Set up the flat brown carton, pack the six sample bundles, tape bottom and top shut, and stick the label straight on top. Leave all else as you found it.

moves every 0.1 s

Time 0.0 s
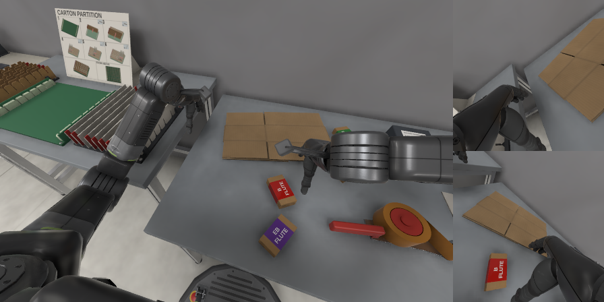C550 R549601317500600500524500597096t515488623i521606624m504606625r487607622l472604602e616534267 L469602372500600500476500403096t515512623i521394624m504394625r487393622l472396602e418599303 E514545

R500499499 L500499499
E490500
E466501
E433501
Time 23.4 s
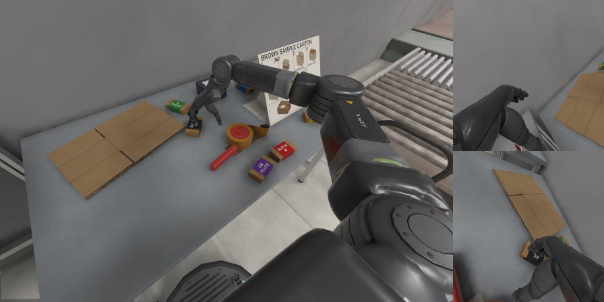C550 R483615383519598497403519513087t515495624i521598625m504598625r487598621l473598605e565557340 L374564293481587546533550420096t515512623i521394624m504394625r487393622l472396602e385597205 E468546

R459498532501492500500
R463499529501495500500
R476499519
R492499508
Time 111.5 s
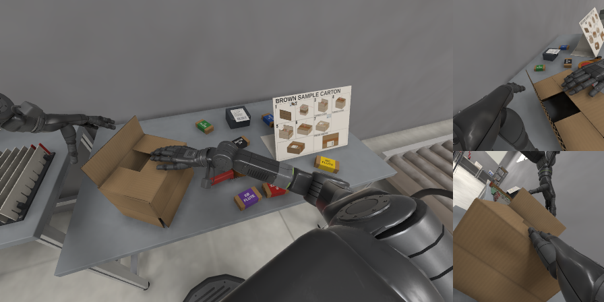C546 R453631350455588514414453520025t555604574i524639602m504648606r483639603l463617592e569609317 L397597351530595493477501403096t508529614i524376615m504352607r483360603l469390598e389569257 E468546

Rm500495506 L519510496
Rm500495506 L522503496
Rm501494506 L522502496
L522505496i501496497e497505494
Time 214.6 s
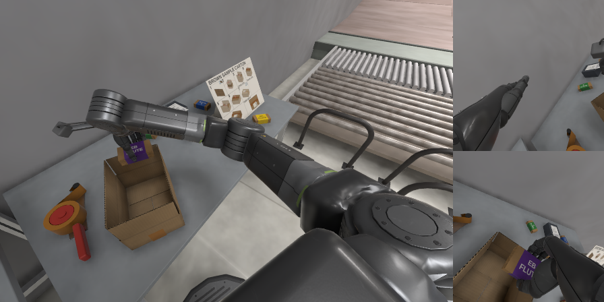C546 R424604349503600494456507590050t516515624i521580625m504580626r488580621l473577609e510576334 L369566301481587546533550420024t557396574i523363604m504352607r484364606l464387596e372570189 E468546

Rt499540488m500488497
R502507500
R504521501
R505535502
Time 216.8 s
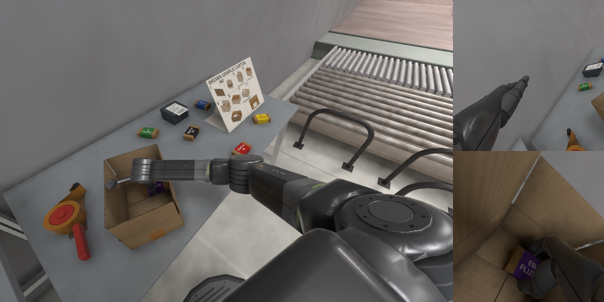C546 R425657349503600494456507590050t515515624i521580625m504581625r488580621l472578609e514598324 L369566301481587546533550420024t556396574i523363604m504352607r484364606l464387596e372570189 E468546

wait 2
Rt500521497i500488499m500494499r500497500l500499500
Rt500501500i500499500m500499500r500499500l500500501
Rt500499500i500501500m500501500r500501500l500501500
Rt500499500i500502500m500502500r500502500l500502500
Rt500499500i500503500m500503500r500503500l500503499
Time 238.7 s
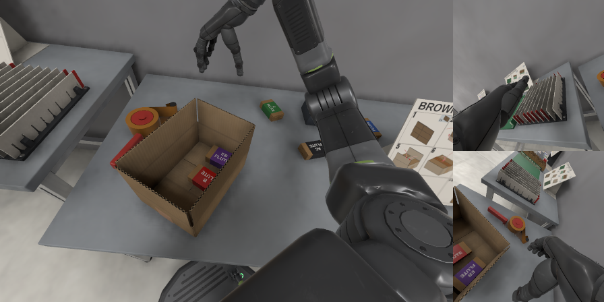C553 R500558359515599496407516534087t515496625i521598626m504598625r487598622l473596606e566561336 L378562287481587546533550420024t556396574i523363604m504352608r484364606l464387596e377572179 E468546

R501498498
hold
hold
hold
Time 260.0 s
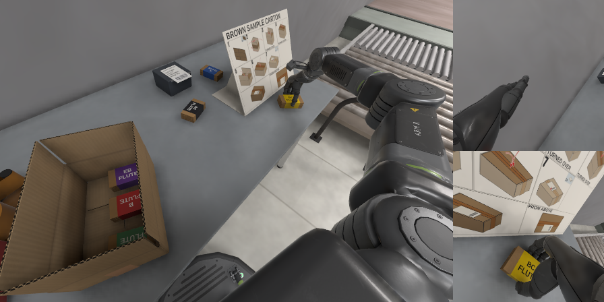C553 R578618415503598482486519597053t516511624i521579625m504578625r487576622l472576609e595553324 L378516287481587546533550420024t556396574i523363604m504352607r484364606l464387596e372551208 E468546

Rt500515499i499496500m500498500
R500500499t500516499i500495500m500497500r500498499
Rt500516498i500494499
Rt499517498i500493499m500496499
Rt499518498r500498500
R500497499t499519497i500492499
R500484499t500521497m500495499
R497470497
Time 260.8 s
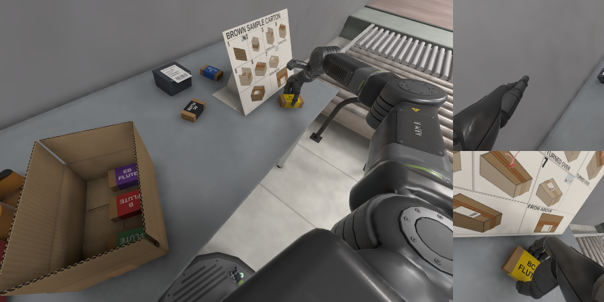C553 R579616414503598481486519597052t516512624i521579625m504579625r487577622l472576609e595552324 L378516287481587546533550420024t556396574i523363604m504352607r484364606l464387596e372551207 E468546

R487465488t500522497i500489499m501494499r501496499l500499500
R475469478
R464475470500499500500t500524496i500488499m501493499e516490487
R458480466
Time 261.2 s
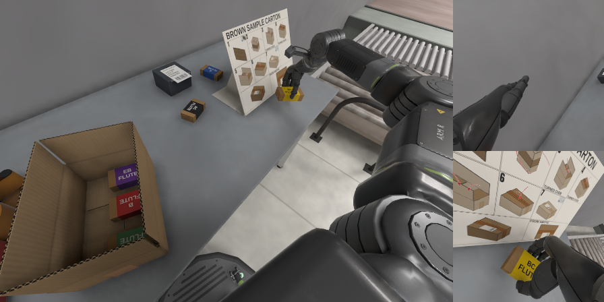C553 R569603407503598482485518597052t516512624i521579625m504579625r488577622l473575609e601548319 L378516287481587546533550420024t556396574i523363604m504352607r484364606l464387596e372551207 E468546

R456482464500498501500t500526495i499487498m500492498
R456481463501498501500
R456480463501498500500t500528495i499486498m500491498l500499500
R456480464500497500500t500529494i500485498
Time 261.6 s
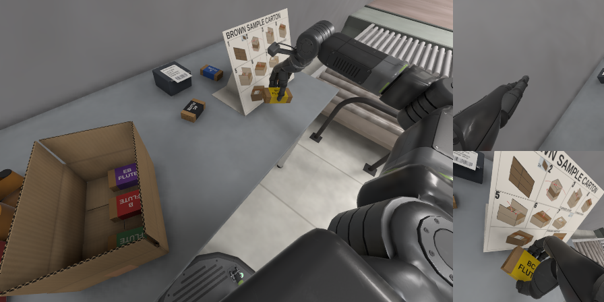C553 R551596392503599484483516597051t516513624i521579625m504579625r488577622l473575609e605547316 L379516287481587546533550420024t556396574i523363604m504352607r484364606l464387596e372551208 E468546

R456481464500497501500t501530493i500484497
R456480464501498501500t501531493m500491498
R456480464501498500500t501532493i500483497m500490498e489491510
R456480464500498500500t501533492r500495499e486489512
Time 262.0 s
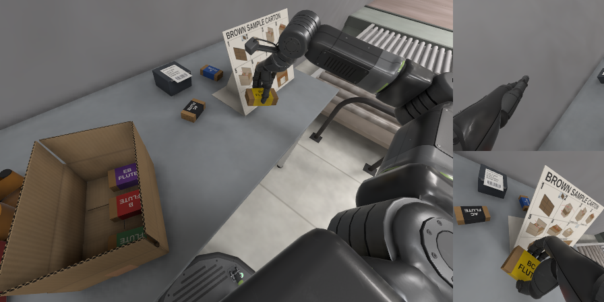C553 R532588377503599486480515597051t516513624i521579625m504579625r488577622l473575609e603545318 L379516287481587546533550420024t556396574i523363604m504352607r484364606l464387596e372551208 E468546

R456480464500498501500t501534492i500482497e482490514
R457480464500498501500t501535491e480490515
R457480464501497500500t501536490i499481496m501489497e475488517
R457480464501497500500t501537490i499480496e470486518
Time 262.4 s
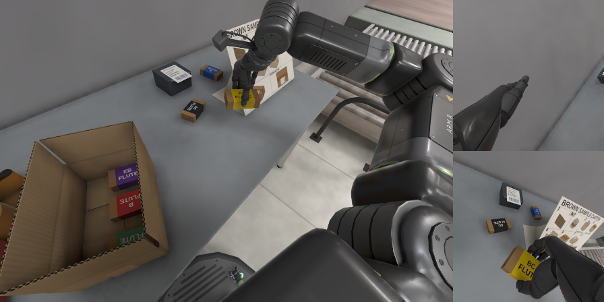C553 R516581363503599487477514596051t516513624i521579625m504579625r487577622l473575609e595540324 L379516287481587546533550420024t556396574i523363604m504352607r484364606l464387596e372551208 E468546

R457481464t501538489i499479496m500488497e467484518
R457481464500498501500e464481516
R457481464501497501500
R457481464
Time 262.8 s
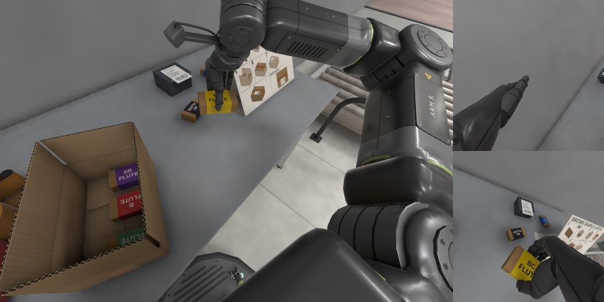C553 R495573347503599489473512596050t516514624i521579625m503579625r487577622l472575609e580533331 L378516287481587546533550420024t556396574i523363604m504352607r484364606l464387596e372551207 E468546

R457483464501498500500
R457483464501497500500
R457484464501497500500e449480504
R457485463501498501500e447478499
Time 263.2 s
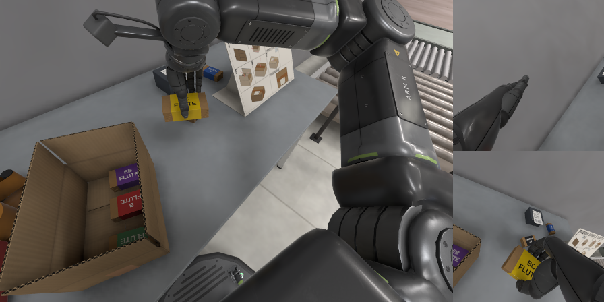C553 R477566331503599490470510595050t516514624i520579625m503579625r487577622l472575609e559525335 L378516287481587546533550420024t556396574i523363604m504352607r484364606l464387596e373551208 E468546

R457486463501497501500e448481496
R457487463501497501500e448482492
R456490463501497501500
R456493463502497501500
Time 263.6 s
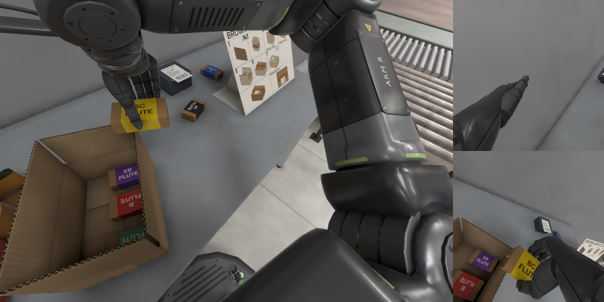C553 R458560315503600492466508594050t516514624i520579625m503579625r487577622l472575609e536516331 L379516287481587546533550420024t556396574i523363604m504352607r484364606l464387596e373551208 E468546

R456499463
R460503466
R476503479500499501500
hold
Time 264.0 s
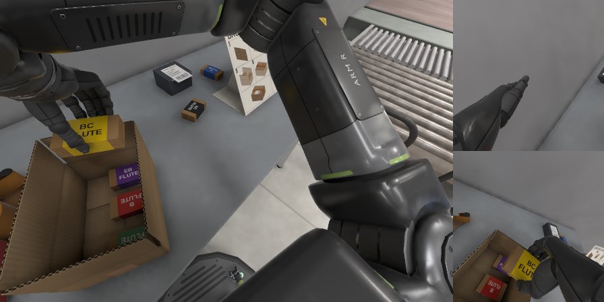C553 R442561302503600494464507593050t516514624i520579625m503579625r487577622l472575609e517515325 L379516287482587546533550420024t556396574i523363604m504352607r484364606l464387596e373551208 E468546

R502499500t500538490i500479496m501488497
hold
R501501500
R500515500e498504501
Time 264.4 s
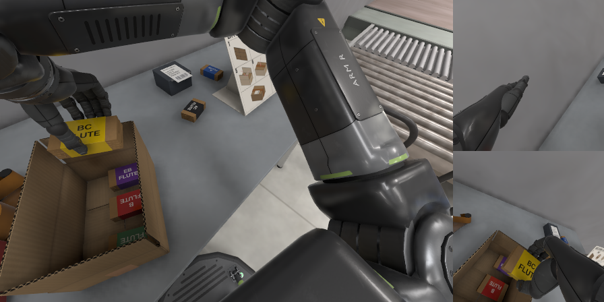C553 R442561302502600494464507593050t515513624i521579625m504579625r487577622l472575609e517515325 L379516287481587546533550420024t556396574i523363604m504352607r484364606l464387596e373551208 E468546

R501531501
R502544501
R502550501
R501552500
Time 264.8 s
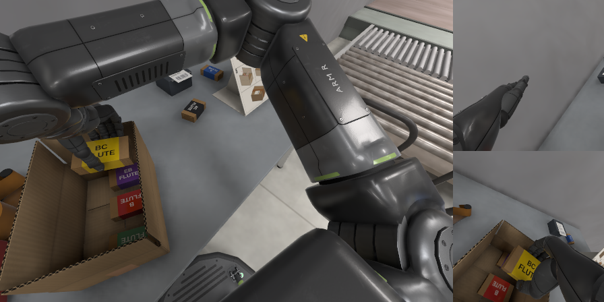C553 R442579303502600494464507593050t515513624i521579625m504579625r487577622l472575609e515523327 L379516287482587546533550420024t556396574i523363604m504352607r484364606l464387596e373551208 E468546

R501551499e492525504
R502548499e493524503
R502543499e493523502
R501534499e494519501
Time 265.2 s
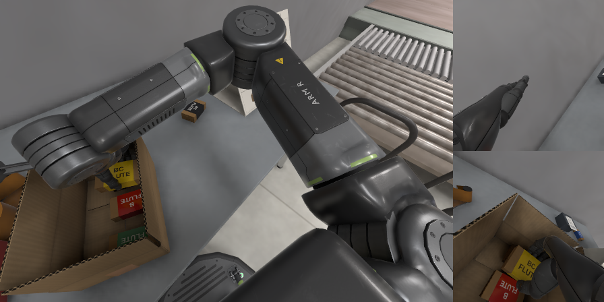C553 R442600303503600493464507593050t515513624i521579625m504579625r487577622l472575609e512534329 L379516287481587546533550420024t556396574i523363604m504352607r484364606l464387596e373551208 E468546

R501522500
R501510500
R502503500
hold
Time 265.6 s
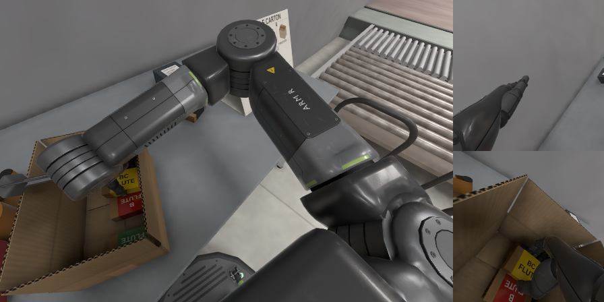C553 R442606303502600494464507593050t515513624i521579625m504579625r487577622l472575609e511538329 L379516287482587546533550420024t556396574i523363604m504352607r484364606l464387596e373551208 E468546

hold
Rt499529494i500484498m500491498r500496499
Rt499510499i500495500m500497500r500499500
Rt500499500i500501500m500501500r500501500l500501500
Ri500501500m500501500r500501500l500502500
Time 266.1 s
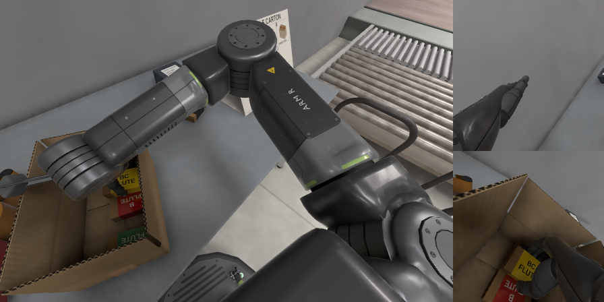C553 R442607303502600494464507593053t515512624i521580626m504579626r487578622l472575609e511538329 L379516287482587546533550420024t556396574i523363604m504352607r484364606l464387596e373551208 E468546

Rt500499500i500502500m500502500r500502500l500503500
Rt500499500i500502500m500502500r500503500l500503500
Rt500495500i500505500m500505500r500505500l500506500
Rt500497500m500504500l500508500
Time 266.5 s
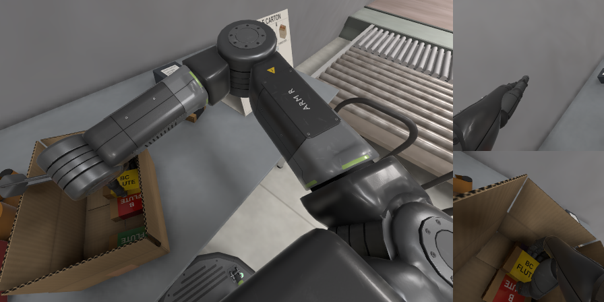C553 R442606303502600494464507593057t515510624i521582626m504582626r487581622l472578609e511538329 L379516287482587546533550420024t556396574i523363604m504352607r484364606l464387596e373551208 E468546

Rt500499500i500501500m500501500
Rt500502500i500498500
hold
Rt500502500
hold
R501495499t500498500i500503500m500503500r500504500l500504500
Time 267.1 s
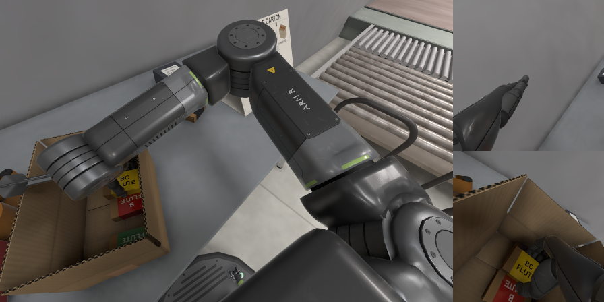C553 R442606303502600494464507593059t515509624i521583626m504584626r487584622l472586609e511538329 L379516287481587546533550420024t556396574i523363604m504352607r484364606l464387596e373551208 E468546

R502478498t500492500i500509500m500509500r500509500l500507498
R503458495t500486500i500514500m500514500r500514500l500511496
R505446488e503469494
R507444483l500506498e501467491
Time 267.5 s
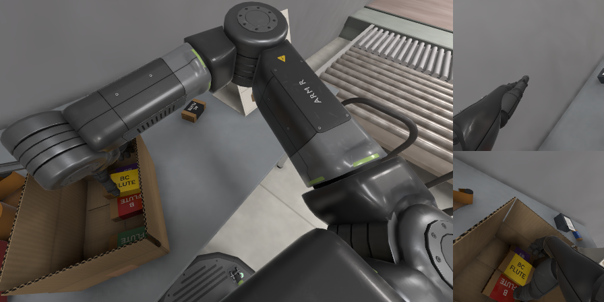C553 R443592300502600494464507593084t515497625i521596626m504596626r487597622l472596606e513530328 L379516287482587546533550420024t556396574i523363604m504352607r484364606l464387596e373551208 E468546

R506442487e504469492
R504442497500499499500e508472493
R506448513499496499500e518478499
R511460528498492499500
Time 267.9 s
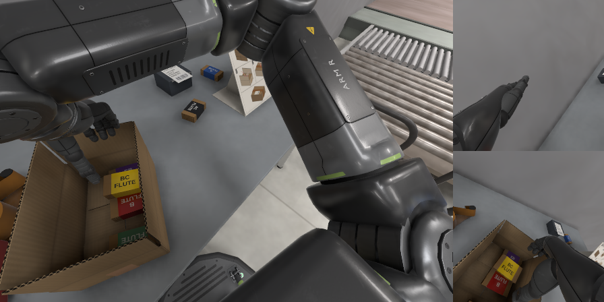C553 R445569300503600494461507592087t515495624i521597626m504598626r487598622l472599605e517518326 L379516287482587546533550420024t556396574i523363604m504352607r484364606l464387596e373551208 E468546

R516477542498488499500
R519492551499485499500
R520504554499484498500
R519509553498485498500
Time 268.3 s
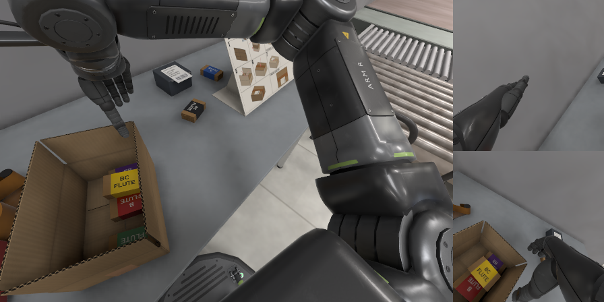C553 R451564319507599492444510582087t515495624i521597626m504598626r487598622l472598605e535522333 L379516287481587546533550420024t556396574i523363604m504352607r484364606l464387596e373551208 E468546

R519513552499486499500e538522511
R519516551499487499500e534518507
R519518551499488499500e529519505
R519519551499488499500
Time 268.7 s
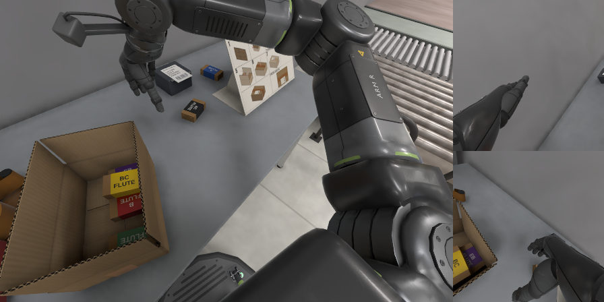C553 R459570342511599491429514569087t515495624i521597626m504598626r487598622l472598605e550531337 L379516287482587546533550420024t556396574i523363604m504352607r484364606l464387596e373551208 E468546

R518522550499488499500
R518524549499487499500
R517526547499487499500
R517528547500487499500
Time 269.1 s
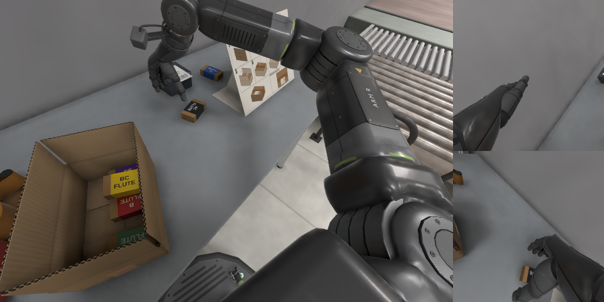C553 R466581363514599491418517555087t515495624i521597626m504598626r487598622l472598605e556540338 L379516287481587546533550420024t556396574i523363604m504352607r484364606l464387596e373551207 E468546

R517531546500487499500
R516532543499487499500
R515536540499490499500
R513537535500494500500e489516501
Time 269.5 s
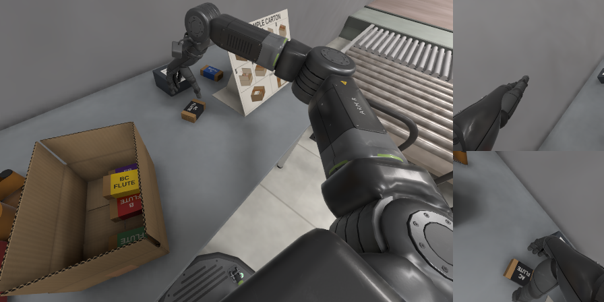C553 R472595382517598492410519539087t515495624i521597626m504598626r487598622l472598605e553549339 L379516287481587546533550420024t556396574i523363604m504352607r484364606l464387596e373551207 E468546

R508524520501497500500
R503507506
hold
hold
